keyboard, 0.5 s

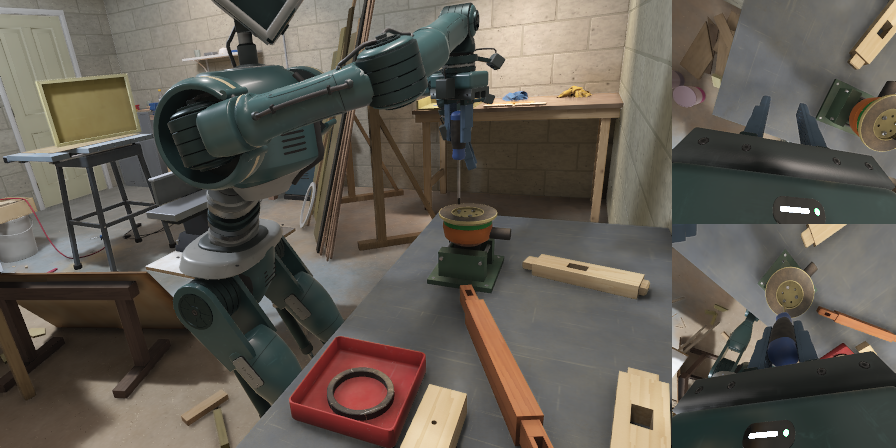R 233 163 894, 0 100 0, 50 0 -86, 28. L 316 269 1091, 30 95 -9, -31 1 -95, 38. Base. Camera 1227, -3 34 94, 100 10 0

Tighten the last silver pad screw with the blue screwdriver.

R> a1 f15 e1 x27
